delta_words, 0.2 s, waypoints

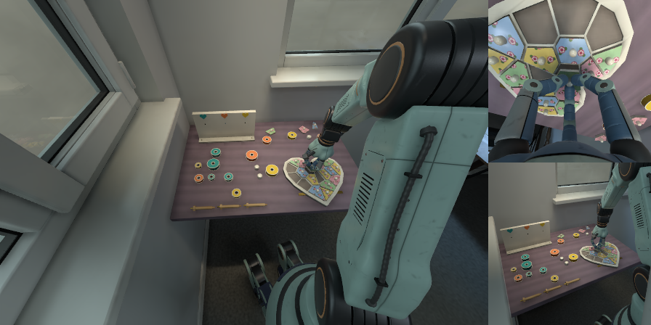R 304 584 432, 0 100 0, -3 0 100, 7, tips 0 -11 146, 10 6 146, -11 6 146. Base. Camera 632, 0 79 61, 100 0 0

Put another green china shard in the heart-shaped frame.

R down 4 tipaway 0 close 7t500506497i491497495m510495495
